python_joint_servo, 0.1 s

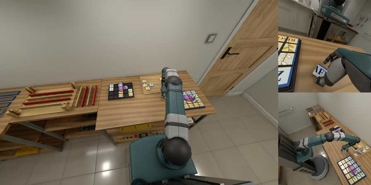R joints 17 75 47 98 -155, 556 -178 32, -17 -22 -96, -80 60 0, 34, tips 15 13 124, 15 81 125, 7 43 74. Torso joints 650. Base. Head -8 51. Camera 15 162 796, 62 -9 -78, -14 -99 0
arm.servo_j([0.291, 1.306, 0.828, 1.704, -2.699])
arm.gripper.move(0.034)
arm.move_thumb(0.015, 0.013, 0.124)
arm.move_index(0.015, 0.081, 0.125)
arm.move_middle(0.007, 0.043, 0.074)
torso.move(0.650)
base.move(0.000, 0.000, 0.000)
head.move(-0.141, 0.891)

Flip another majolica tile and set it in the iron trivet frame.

arm.servo_j([0.291, 1.308, 0.832, 1.696, -2.713])
arm.move_index(0.016, 0.081, 0.125)
arm.move_middle(0.007, 0.043, 0.073)
head.move(-0.141, 0.890)
